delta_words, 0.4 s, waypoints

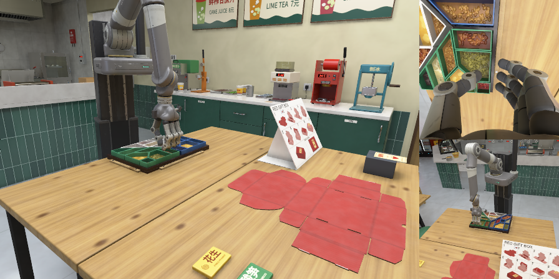R -188 342 1108, -3 100 4, 80 5 -60, 32, tips 0 -28 176, 30 27 178, 0 27 178, -30 27 178. Base. Camera 448, 1 28 96, 100 -2 0

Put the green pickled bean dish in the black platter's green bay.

R up 74 tipaway 0 open 13t500493500i500506500m500506500r500506500
